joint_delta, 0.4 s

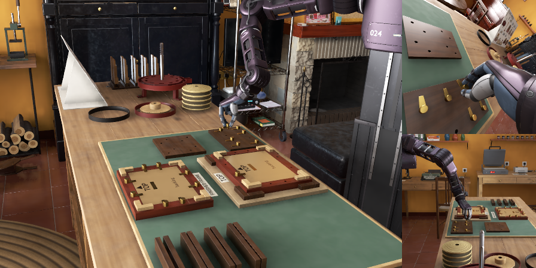R joints 64 73 -118 110 28 -74 145, 326 -420 79, 0 0 -100, 22 -98 0, 7, tips 12 28 104, 20 47 106, 5 47 105, -8 35 50, -18 34 45. Torso joints 852. Base. Camera 1423 482 568, -68 -64 -35, -69 72 2

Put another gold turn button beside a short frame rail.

R536476465526351608307493t501508497i499496499m500497498r500500500l501500501 B500500500
